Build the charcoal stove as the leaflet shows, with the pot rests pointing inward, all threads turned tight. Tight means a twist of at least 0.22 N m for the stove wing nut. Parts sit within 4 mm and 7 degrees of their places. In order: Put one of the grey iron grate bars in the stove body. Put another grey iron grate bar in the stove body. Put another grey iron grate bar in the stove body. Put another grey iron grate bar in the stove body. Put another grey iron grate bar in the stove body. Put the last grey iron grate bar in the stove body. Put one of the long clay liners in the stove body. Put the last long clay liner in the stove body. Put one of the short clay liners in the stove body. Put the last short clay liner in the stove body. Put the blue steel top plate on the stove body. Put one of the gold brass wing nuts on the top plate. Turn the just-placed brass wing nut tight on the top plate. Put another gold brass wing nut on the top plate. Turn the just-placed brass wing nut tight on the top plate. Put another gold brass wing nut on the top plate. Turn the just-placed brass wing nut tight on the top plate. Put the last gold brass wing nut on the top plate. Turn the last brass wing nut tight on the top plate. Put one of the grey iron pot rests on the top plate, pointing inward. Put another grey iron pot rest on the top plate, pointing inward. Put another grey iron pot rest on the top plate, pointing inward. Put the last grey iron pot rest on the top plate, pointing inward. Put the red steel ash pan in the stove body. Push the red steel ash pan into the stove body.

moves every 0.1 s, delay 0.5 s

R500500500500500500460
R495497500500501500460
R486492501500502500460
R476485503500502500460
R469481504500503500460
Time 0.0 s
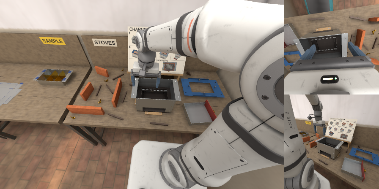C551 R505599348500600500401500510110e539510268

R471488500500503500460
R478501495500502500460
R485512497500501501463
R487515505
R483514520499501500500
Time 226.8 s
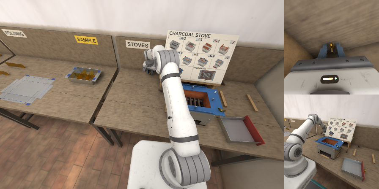C551 R520664447510597520410500543028e526566352

R500498499
R499489497
R498476495
R496460491500499500500
R494450487500498500500
R493446481500495500500
R493448476500491500500
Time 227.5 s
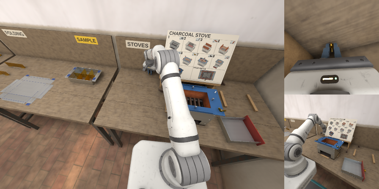C551 R520663446510597520410500543014e526565351

R493453468499486500500
R493459461499481500500
R493468454500475500500
R494474449500471501500
R502479447499471500500
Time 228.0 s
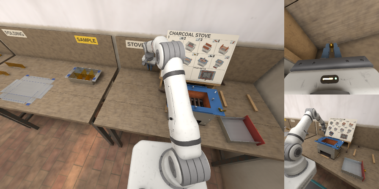C551 R517641440509597521408500538014e526548340

R511480449499473500500
R524482454499478500500
R535483460499483500500
R545486468500490500500
R550487475500495500500
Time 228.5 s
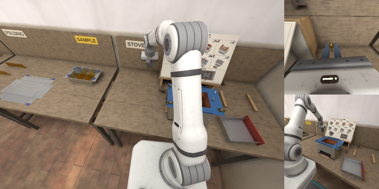C551 R514623418499597523400500498014e530527318

R553488480499498500500
R554489482499499500500
R554492481500498500500
R554493480500497499500
R553495479500495499500
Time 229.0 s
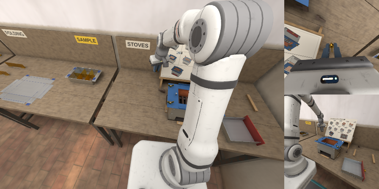C551 R530615397493597522405500468014e539516299

R553497478500493500500
R553500477500491500500
R552502476500490499500
R551505475500488499500
R551507474500486499500
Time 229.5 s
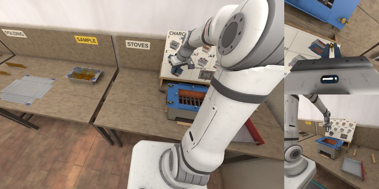C551 R557610386491597521407500463014e547514291

R551508474499485500500
R550509474499484499500
R547509475500484499500
R542508476500486500500
R531507483500490500500
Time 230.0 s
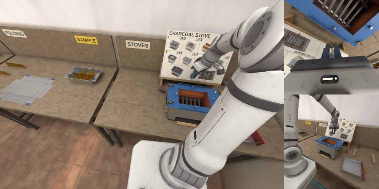C551 R584611373488597520415500447014e554514288

R518506490500494499500
R508505496
R503503499
R501502500
hold
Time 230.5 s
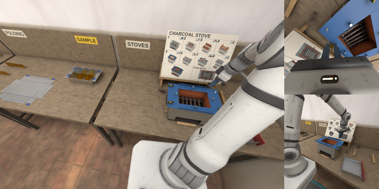C551 R606615362483597516430500428014e562515290

R499500500
hold
hold
R504502496
R507504492
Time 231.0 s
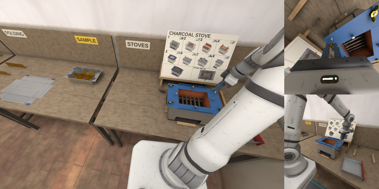C551 R611617359483597515434500425014e565516290

R507505493
R503504498
R500504500
R499504500
R500504500
R500505501
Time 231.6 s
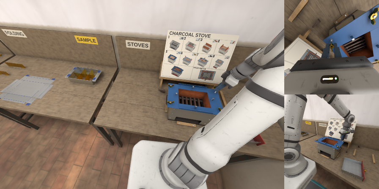C551 R613618357483597515434500425014e566517290

R500507500
R500507500
R500505500
hold
hold
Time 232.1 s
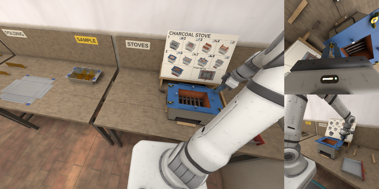C551 R613621357483597515434500425014e567517291

R500502500500507500500
R500502500500515500500
R500502500500520501500
R500502500500520501500
R500502501499520500500
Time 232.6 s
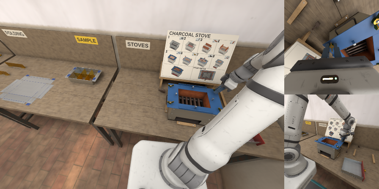C551 R614623357483597515434500425014e568517292

R500502501499519500530
R500502501500512500500
R500502501500505500500
hold
hold
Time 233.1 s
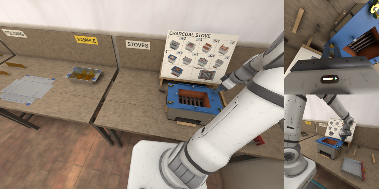C551 R614623357488597519415500448014e566516289

hold
hold
hold
R500500499499500500500
R501501500494500498500
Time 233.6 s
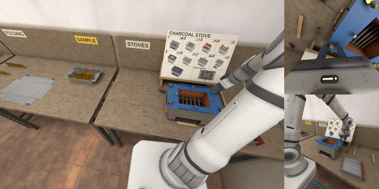C551 R613623357491597520409500458041e565516289

R502501501489500495500
R503501502486500494500
R502501503487500494500
R502501513491500496500
R503500523
R510500522
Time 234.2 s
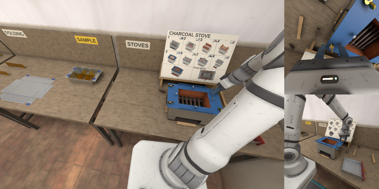C551 R614623357492599515409499458044e565517291

R518500513
R523500499
R523500488
R516500476
R505499472
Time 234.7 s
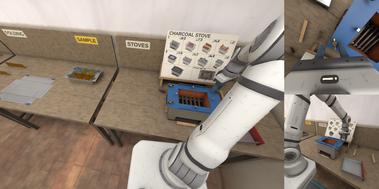C551 R615624363499600499409499458044e567520300

R492499475
R481499485
R476500500
R476500513
R484500524
